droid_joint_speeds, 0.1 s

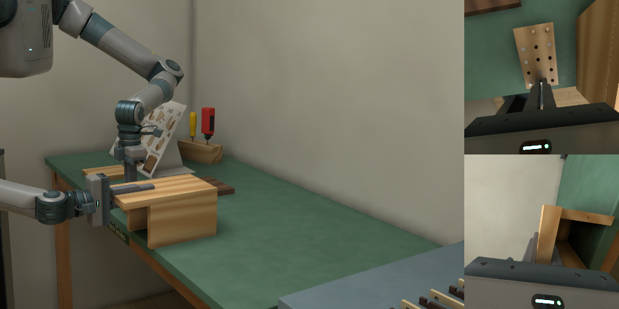R joints -20 2 11 103 102 -49 -9, 482 -165 129, 79 62 0, 0 0 -100, 18. L joints 59 16 -105 110 53 -81 139, 388 -2 54, 0 0 -100, 61 -79 0, 6. Torso joints 880. Base. Camera 812 -1563 599, -8 97 -25, 100 9 3

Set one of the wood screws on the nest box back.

[0.00, 0.00, 0.00, 0.00, 0.00, 0.00, 0.00, 1.00, 0.08, 0.01, 0.04, 0.12, 0.08, -0.08, 0.06, 1.00, 0.000, 0.000, 0.000, 0.00]
